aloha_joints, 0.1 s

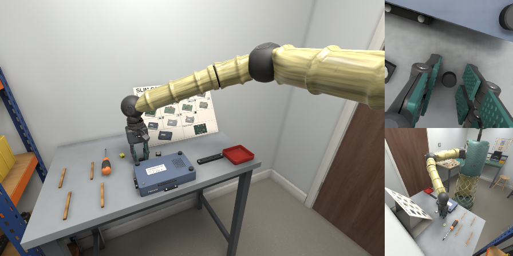R joints 92 34 67 74 98 70 -117, 898 -237 18, 0 0 -100, 42 91 0, 31. Torso joints 663. Base. Camera 329 110 472, 57 -70 -44, -77 -63 1
[1.609, 0.592, 1.164, 1.286, 1.714, 1.215, -2.041, 0.28, 0.663, 0.000, 0.000, 0.000]

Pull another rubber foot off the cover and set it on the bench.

[1.607, 0.591, 1.164, 1.284, 1.715, 1.216, -2.043, 0.28, 0.663, 0.000, 0.000, 0.000]
